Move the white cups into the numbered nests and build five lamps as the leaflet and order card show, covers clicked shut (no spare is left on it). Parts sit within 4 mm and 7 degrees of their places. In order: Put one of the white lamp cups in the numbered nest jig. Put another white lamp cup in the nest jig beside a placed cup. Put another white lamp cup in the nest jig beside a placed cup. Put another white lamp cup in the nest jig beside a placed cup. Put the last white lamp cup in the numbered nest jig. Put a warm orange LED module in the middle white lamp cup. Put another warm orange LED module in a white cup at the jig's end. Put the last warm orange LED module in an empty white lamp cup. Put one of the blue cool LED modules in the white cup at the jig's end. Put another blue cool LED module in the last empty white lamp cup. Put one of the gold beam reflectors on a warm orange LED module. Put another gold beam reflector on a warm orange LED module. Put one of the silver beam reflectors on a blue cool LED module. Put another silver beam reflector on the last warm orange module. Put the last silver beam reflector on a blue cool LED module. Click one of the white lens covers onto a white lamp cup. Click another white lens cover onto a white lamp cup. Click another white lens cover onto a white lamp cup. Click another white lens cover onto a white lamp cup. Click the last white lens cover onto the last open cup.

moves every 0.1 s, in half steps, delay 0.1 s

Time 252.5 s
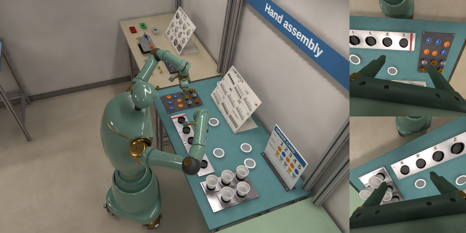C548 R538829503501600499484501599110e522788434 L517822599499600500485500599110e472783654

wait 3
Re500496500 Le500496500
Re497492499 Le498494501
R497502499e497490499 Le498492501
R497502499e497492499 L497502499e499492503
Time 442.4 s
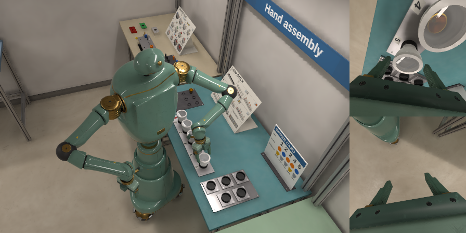C548 R443851432500600500583501445084e376771442 L549866499522594474576500565085e584781558

L501440502e508456502
L499420503e512440505
L498412501
L498418501
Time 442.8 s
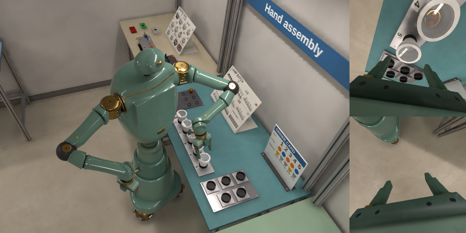C548 R443851432499600500583501445084e376771442 L549852499522594474576500565085e586770560

L500434500
L500456500
L500478500
hold
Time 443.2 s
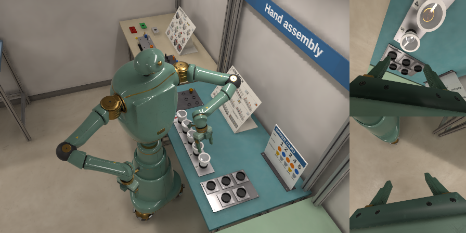C548 R443851432500600500583501445084e376771442 L549839499522594474576500565085e587763561

hold
hold
hold
hold
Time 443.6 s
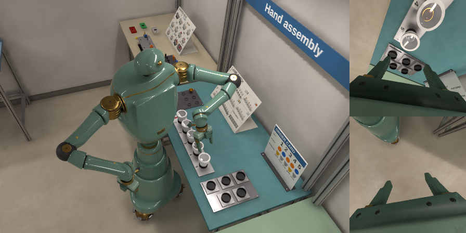C548 R443851432500600500583501445084e376771442 L549839499522594474576500565085e587763561

hold
hold
hold
hold
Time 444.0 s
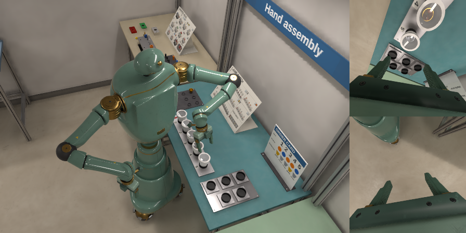C548 R443851432500600500583501445084e376771442 L549839499522594474576500565085e587763561

done
